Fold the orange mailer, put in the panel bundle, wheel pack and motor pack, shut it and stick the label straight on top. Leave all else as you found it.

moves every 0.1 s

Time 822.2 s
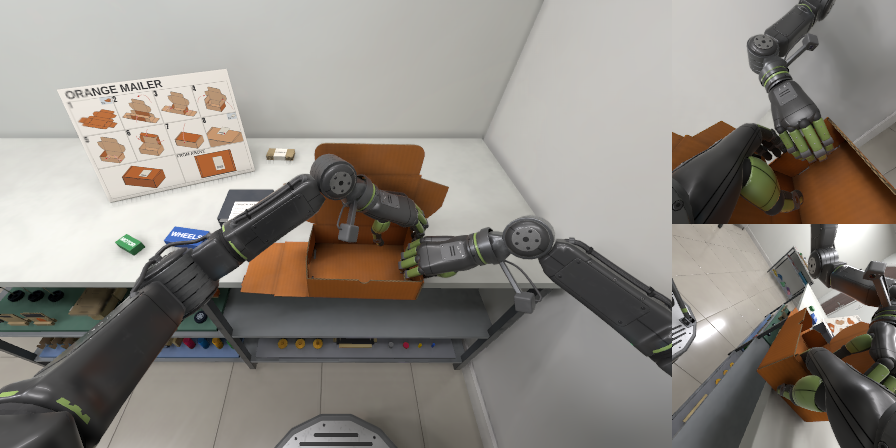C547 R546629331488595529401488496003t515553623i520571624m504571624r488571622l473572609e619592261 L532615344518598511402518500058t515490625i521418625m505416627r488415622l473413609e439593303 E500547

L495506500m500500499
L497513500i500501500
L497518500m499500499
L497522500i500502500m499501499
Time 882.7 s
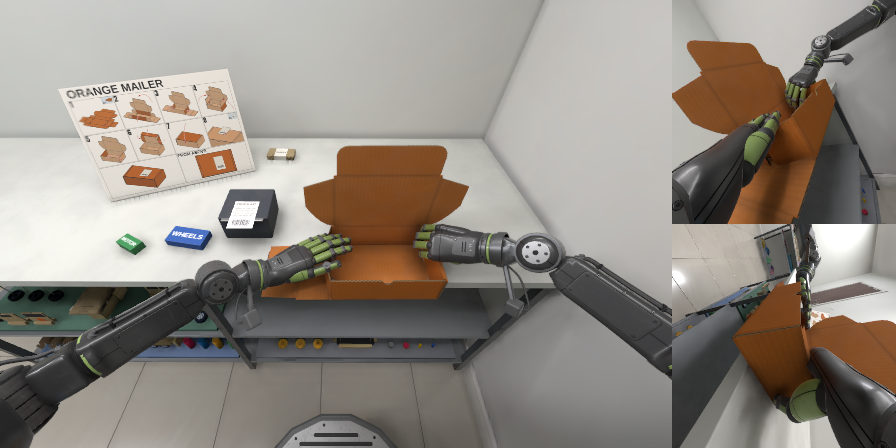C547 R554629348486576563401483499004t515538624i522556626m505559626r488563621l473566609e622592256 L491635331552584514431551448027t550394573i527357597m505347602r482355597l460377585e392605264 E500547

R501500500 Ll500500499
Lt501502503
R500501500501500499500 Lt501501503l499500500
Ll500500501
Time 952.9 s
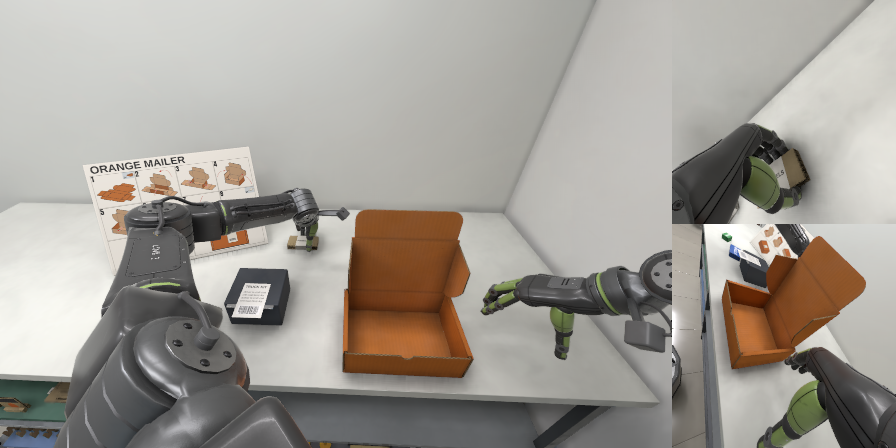C536 R584610322500600500432500573096t515486622i521607624m504608624r487608621l472605601e594590238 L478635415491600500499500400046t515486625i521425625m504425625r488424621l473411609e427570339 E549535

Lt500497500i500501500m500499500r500505500
Lt500491499i500503500m500499500r500501500
Lt500488498i500505499m500501499r500501500
Lr500502500
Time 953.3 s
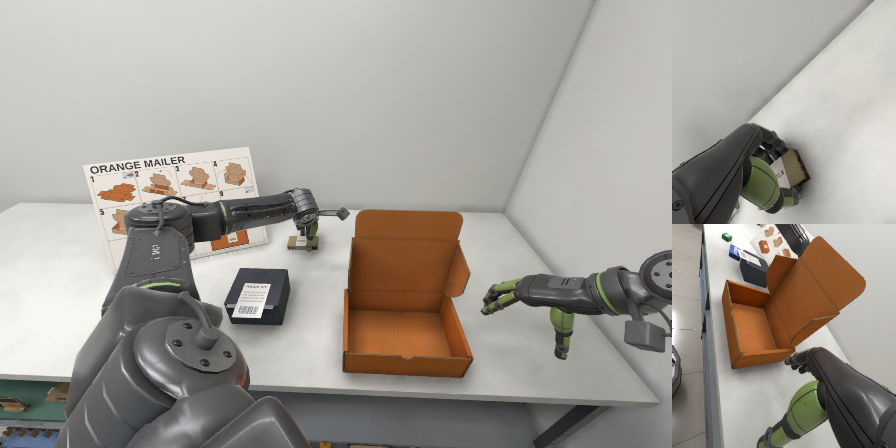C536 R584610322500600500432500573096t515486622i521607624m504608624r487608621l472605601e594590238 L478635415491600500499500400044t516484624i521425625m504425625r487425622l473410609e427570339 E549535

Lt500490499i499506499m500503499
Lm500503500
Lr500503499
hold
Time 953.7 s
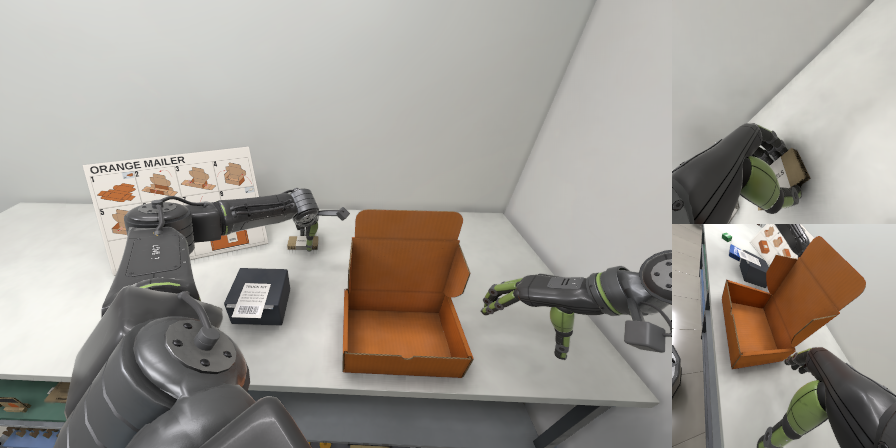C536 R584610322500600500432500573096t515486622i521607624m504608624r487608621l472605601e594590238 L478635415491600500499500400044t516484624i521426625m504425625r487426622l473410609e427570339 E549535

hold
Le500505499
L499499498e500510498
Le500513497
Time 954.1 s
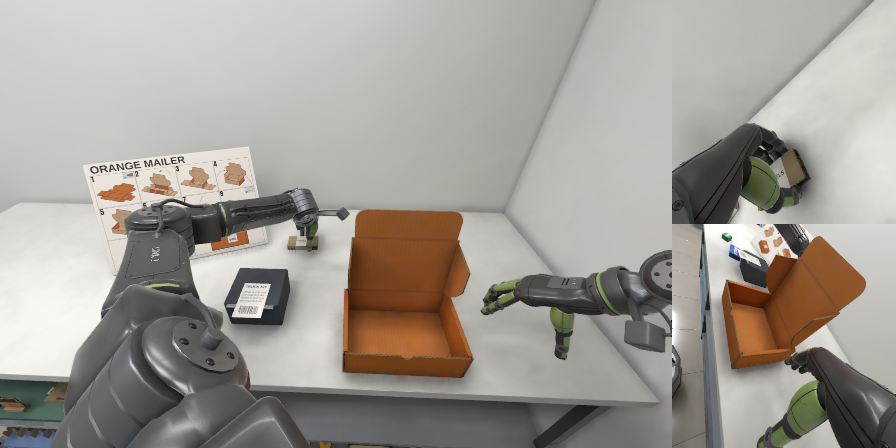C536 R584610322500600500432500573096t515486622i521607624m504608624r487608621l472605601e594590238 L478635415491600500498500400044t516485624i521426625m504426625r487426621l473410609e427571338 E549535

Le500513497
Le501515497
Lt498489499e502516497
L499499499e503519496
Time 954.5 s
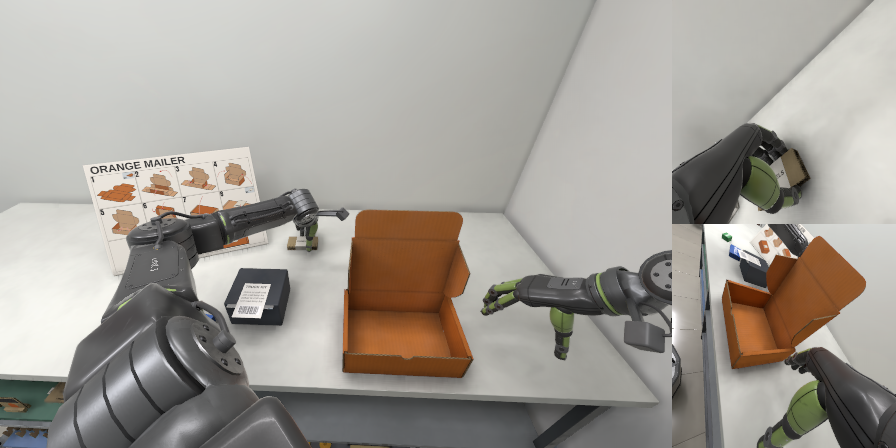C536 R584610322500600500432500573096t515486622i521607624m504608624r487608621l472605601e594590238 L479635415491600500498500400044t516484624i521426625m504426625r487426621l473410609e427577337 E549535

Le504522495
Le505524494
L499499498e507526494
L499499498500499500500e510527493
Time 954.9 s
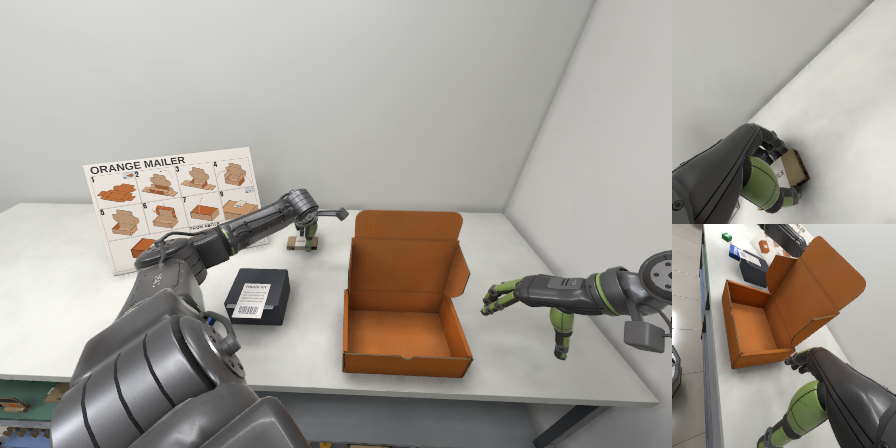C536 R584610322500600500432500573096t515486622i521607624m504608624r487608621l472605601e594590238 L479635415491600501498500400044t515484625i521426625m504426625r487426621l473410609e428587334 E549535

Le513528493
L499500499e512524494
Le507513497
hold
